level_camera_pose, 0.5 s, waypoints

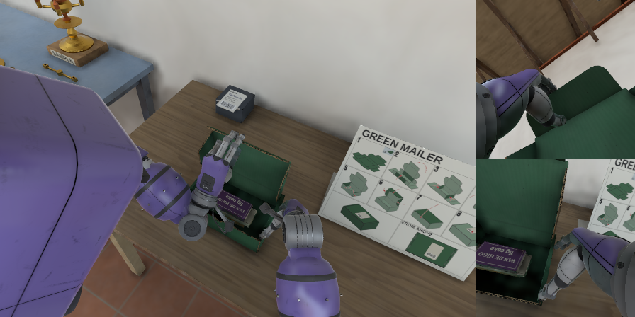R 146 705 366, -33 93 14, 60 9 79, 96, tips 17 -13 122, 23 97 126, 6 106 125, -10 40 66. L 31 527 478, 48 -11 87, 5 99 10, 47, tips 15 -16 125, 24 -78 126, 7 -77 125, -10 -40 66. Base. Camera 788, 5 77 64, 100 -6 0
R537676342467593514560509579096t500500500i500500500m500500500r500500500 L508632370548489587505599510047t500500500i500500500m500500500r500500500 B500500500

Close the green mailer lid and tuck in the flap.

R536679342469594515560507579085t495505501m500501501 L507623366548498588501600502046i500502500r500500499 B501500500
